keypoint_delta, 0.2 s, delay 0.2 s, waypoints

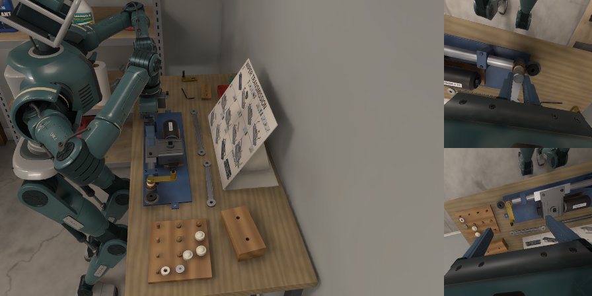R -176 671 868, 0 100 -1, -14 0 99, 110. L -248 817 1264, 3 100 -1, -14 1 99, 21. Base. Camera 928, 3 65 76, 100 -4 0

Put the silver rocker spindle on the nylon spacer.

R500500500501502501501500501 L501517500497501511501501491 B500500500
